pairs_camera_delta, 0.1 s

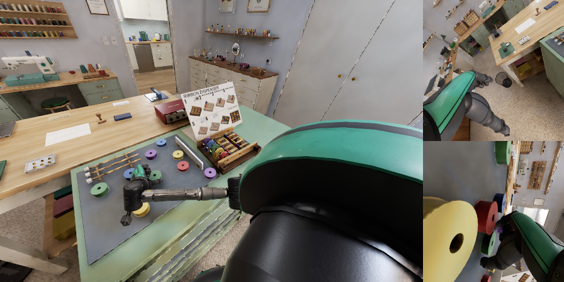R -264 160 635, 33 8 94, -88 -32 34, 46, tips 15 5 125, 15 88 126, 6 44 74, -10 40 66, -22 40 60. L -568 182 -91, -5 77 63, 74 45 -50, 96, tips 15 12 123, 21 -106 124, 4 -106 125, -13 -107 122, -28 -104 102. Base. Head -48 37. Camera 563, 4 -77 -63

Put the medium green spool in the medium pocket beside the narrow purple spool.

R: position x=+0 y=+2 z=+1 rotation rx=-0.6 ry=+0.1 rz=+0.0 grip=+1 thumb thumb_x=+0 thumb_y=-1 thumb_z=+0 index index_x=+0 index_y=+0 index_z=+0 middle middle_x=+0 middle_y=+0 middle_z=+0 ring ring_x=+0 ring_y=+0 ring_z=+0 little little_x=+0 little_y=+0 little_z=+0 | L: position x=+0 y=+0 z=+0 rotation rx=+0.0 ry=+0.2 rz=+0.1 | base forward=+0 left=+0 turn_left=+0.0
